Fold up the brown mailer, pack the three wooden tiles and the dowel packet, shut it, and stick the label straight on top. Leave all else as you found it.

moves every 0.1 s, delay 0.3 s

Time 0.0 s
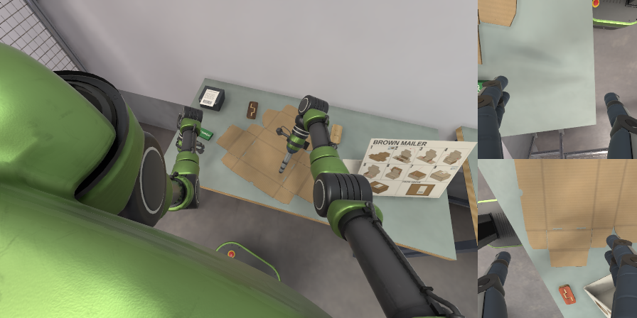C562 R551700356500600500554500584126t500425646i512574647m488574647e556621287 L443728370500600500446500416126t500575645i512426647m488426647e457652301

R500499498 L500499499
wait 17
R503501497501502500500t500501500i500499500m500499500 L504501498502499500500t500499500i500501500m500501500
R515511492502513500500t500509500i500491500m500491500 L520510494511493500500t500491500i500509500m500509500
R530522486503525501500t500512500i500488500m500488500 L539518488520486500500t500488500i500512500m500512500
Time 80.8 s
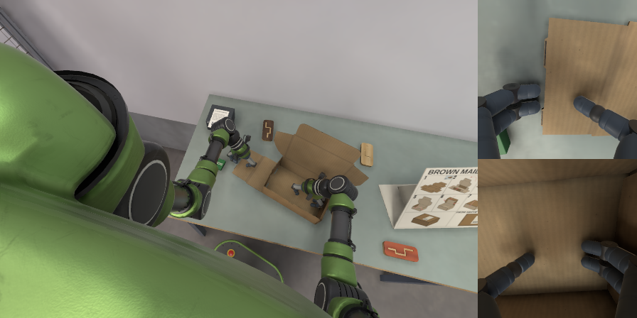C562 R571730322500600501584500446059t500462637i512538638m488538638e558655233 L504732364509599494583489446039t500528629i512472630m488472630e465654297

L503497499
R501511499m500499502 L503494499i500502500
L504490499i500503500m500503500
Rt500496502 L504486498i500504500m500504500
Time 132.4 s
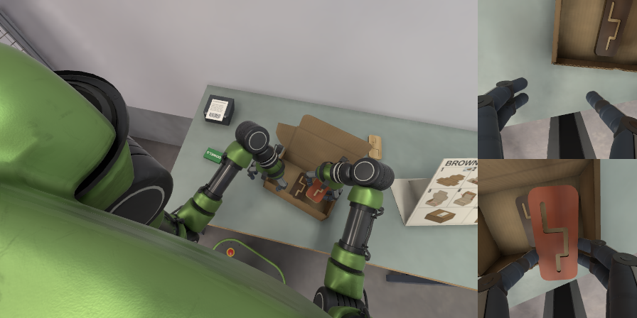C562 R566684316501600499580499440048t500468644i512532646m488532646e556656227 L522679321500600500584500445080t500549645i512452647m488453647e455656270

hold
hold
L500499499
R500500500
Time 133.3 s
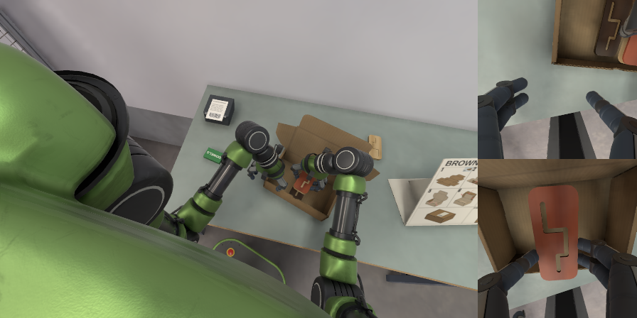C562 R559685323500600500583500445048t500468644i512532646m488532646e556655233 L522679320500600500584500445080t500549645i512452647m488453647e455656270

R499545498
R499532499
R500518499
hold
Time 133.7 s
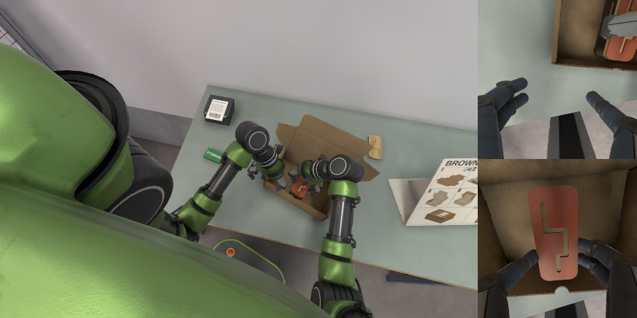C562 R559699323500600499583500445048t500468644i512532646m488532646e555655230 L522679320500600500584500445080t500549645i512452647m488453647e455656270

hold
hold
hold
Rt500516496i500486497m500486497
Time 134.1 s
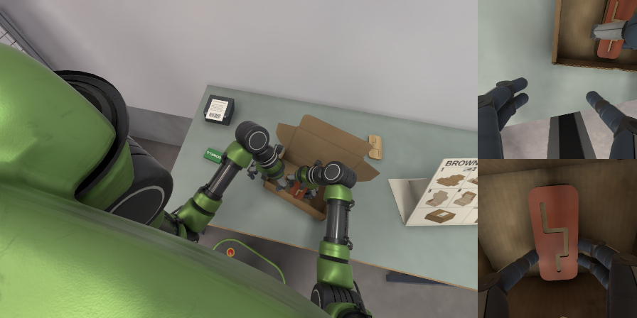C562 R559708323500600500583500445048t500468644i512532646m488532646e555655229 L522679320500600500584500445080t500549645i512452647m488453647e455656270

Rt500499500i500499500m500499500
Rt500499500i500501500m500501500
Rt500498500i500503500m500503500
Rt500498500i500504500m500504500
Rt500493500i500508500m500509500
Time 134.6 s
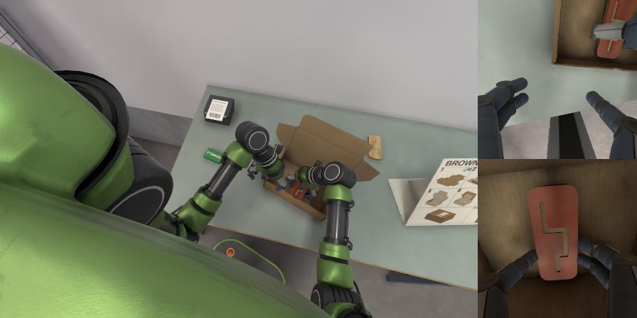C562 R559708323500600500583500445050t500465644i512533646m488533646e555655229 L522679321500600500584500445080t500549645i512452647m488453647e455657270

Rt500486501i500513500m500513500
Rt500488501
Rt500493501
Rm500503500
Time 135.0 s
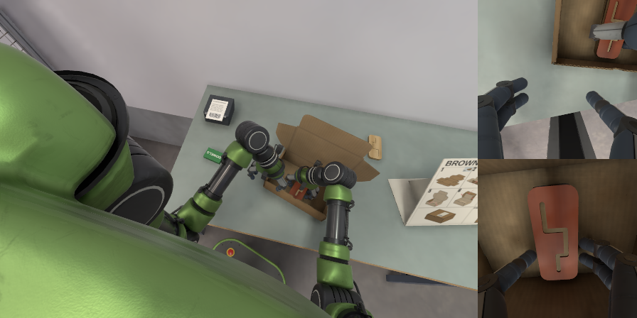C562 R559708323500600500583500445061t500461644i512539646m488539646e555655229 L522679320500600500584500445080t500549645i512452647m488453647e455656270

Ri500501500
hold
R499488499
R499467500
R500447500
R500435500
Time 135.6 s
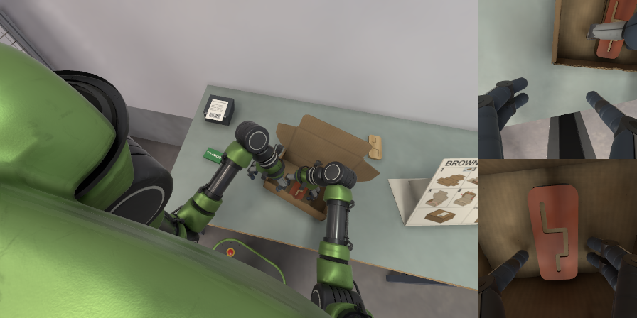C562 R559708323500600500583500445080t500451646i512548646m488548646e555655229 L522679320500600500584500445080t500549645i512452647m488453647e455656270

R500443499
R500463499
hold
hold
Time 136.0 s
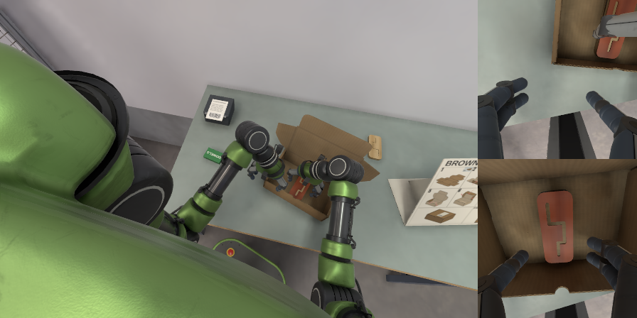C562 R559692324500600501583500445080t500451646i512548646m488548646e555655232 L522679320500600500584500445080t500549645i512452647m488453647e455656270

hold
hold
R495500488502501500500 L489506515499500499500
R492501479503501500500 L479512529499500497500
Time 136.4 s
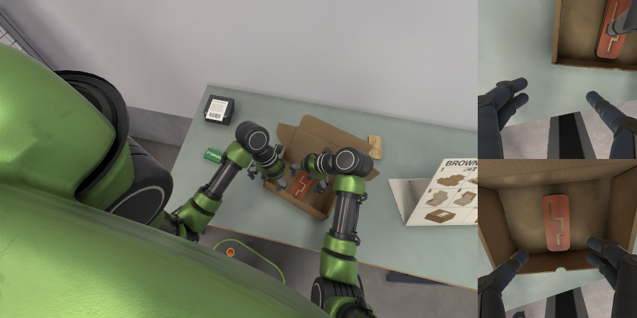C562 R559685323500600500583500445080t500451646i512548646m488548646e556655233 L522679320500600500584500445080t500549645i512452647m488453647e455656270

R492501478503501500500 L479512529
hold
hold
hold
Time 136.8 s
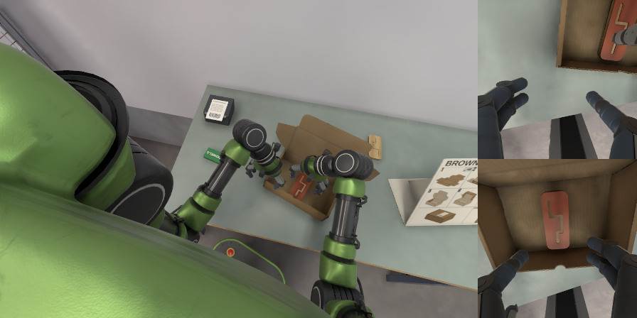C562 R558685321500600501583501444080t500451646i512548646m488548646e555655229 L520681324501600499583499445080t500549645i512452647m488453647e456657270

hold
hold
hold
hold
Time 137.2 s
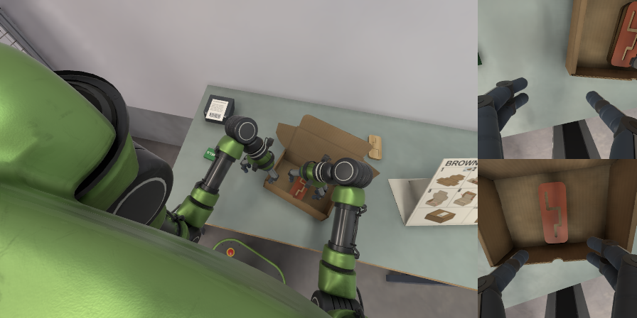C562 R557686318500600503583502444080t500451646i512548646m488548646e554656226 L517682329503600499583497445080t500549645i512452647m488453647e457657271

R500500499 L500499498
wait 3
R500499499 L500499499
R500494499e500495500 L500494499e500495501
R500487499e500487500 L500487499e500487501
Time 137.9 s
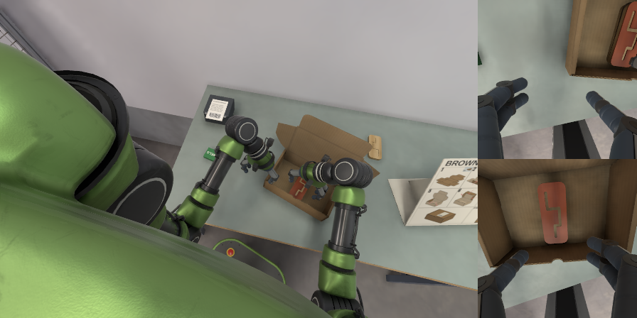C562 R557686318500600503583502444080t500451646i512548646m488548646e554656225 L517682329503600499583497445080t500549645i512452647m488453647e456657270

R500480499e500480499 L499480499e500480500
R500479499e500479499 L499479499e500479500
R499485499e500484499 L499484499e500484500
R499492499
hold
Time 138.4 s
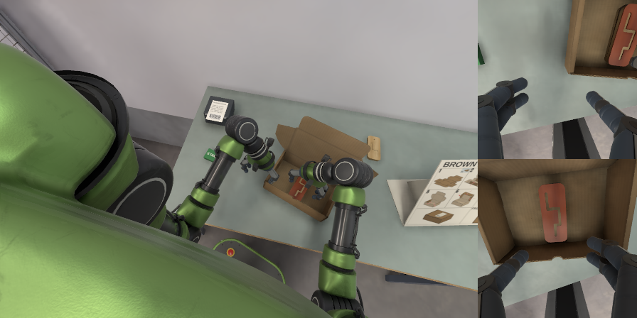C562 R557686318500600503583502444080t500451646i512548646m488548646e554656225 L517682329503600499583497445080t500549645i512452647m488453647e457657270

hold
hold
B499497500
B498488499
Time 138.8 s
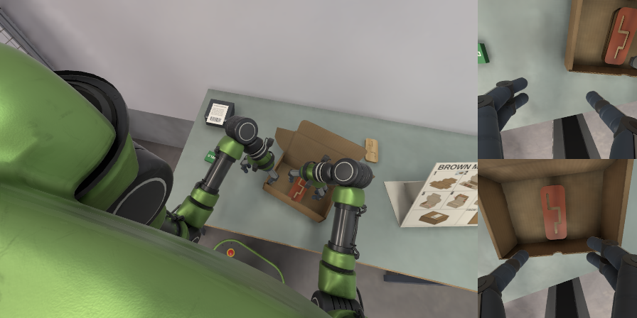C562 R557686318500600503583502444080t500451646i512548646m488548646e554656225 L517683329503600499583497445080t500549645i512452647m488453647e456657270

B496476498
R503499496 B494465498
B492455498
B491446497
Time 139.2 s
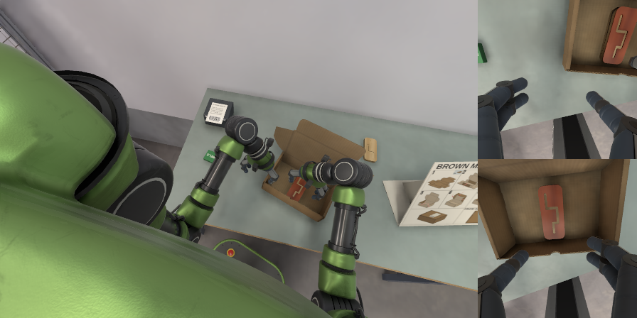C562 R557686317500600503583501444080t500451646i512548646m488548646e555656225 L518683328503600499583497445080t500549645i512452647m488453647e457656270

B490440496
B489437496
B488436496
B489436496
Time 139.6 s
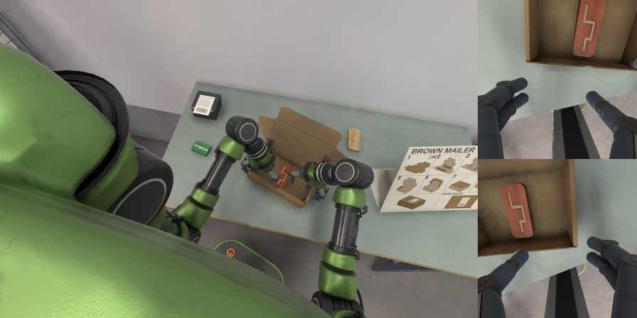C562 R557686317500600503583502444080t500451646i512548646m488548646e554656225 L517682328503600499583497445080t500549645i512452647m488453647e457657270

B489439496
B490444497
B492452497
B494461498
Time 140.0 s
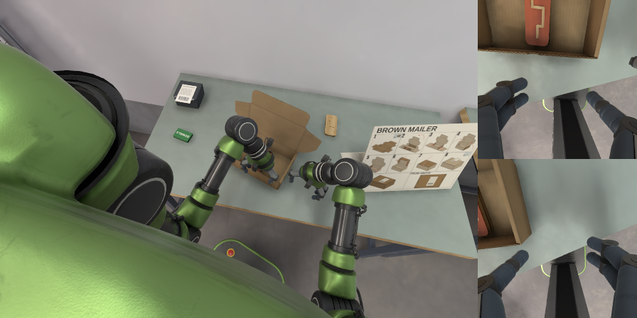C562 R557686318500600503583502444080t500451646i512548646m488548646e551656228 L517682329503600499583497445080t500549645i512452647m488453647e454657273

B495471498
B497483499
L497500501 B500494498
B506498490
